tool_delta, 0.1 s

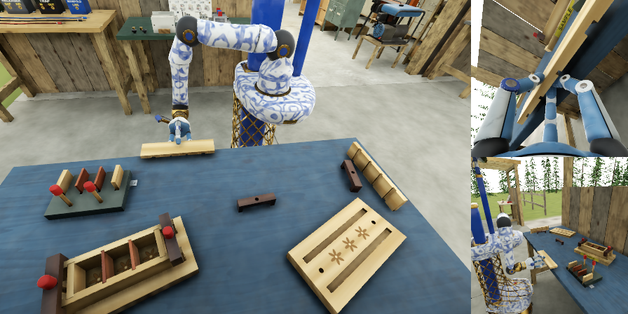R -190 549 585, 16 0 -99, 0 100 0, 8, tips 0 -17 147, 7 7 144, -6 7 144. Base. Camera 570, 3 72 69, 100 -4 0

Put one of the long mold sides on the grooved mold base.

R500479501498499500492t500516492i490491493m510491492 B500500500
